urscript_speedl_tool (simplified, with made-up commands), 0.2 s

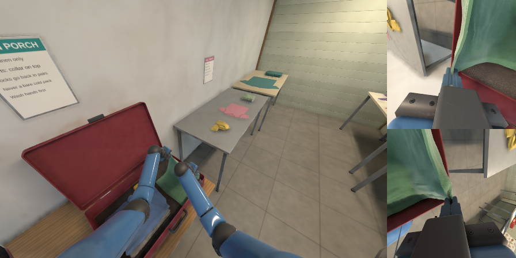R 18 740 488, 35 82 46, 49 -58 65, 6. L -176 743 635, 23 80 55, -58 57 -58, 4. Base. Head 0 38. Camera 921, 0 62 79, 100 0 0

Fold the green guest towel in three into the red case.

right: speedl(in_tool([-0.006, 0.041, 0.045, 0.29, 0.01, 0.00]), a=5)
right: rq_move(238)
left: speedl(in_tool([-0.001, -0.037, 0.042, -0.32, 0.16, -0.10]), a=5)
left: rq_move(250)
set_base([0.000, 0.000, 0.00])
set_head([0.00, 0.00])
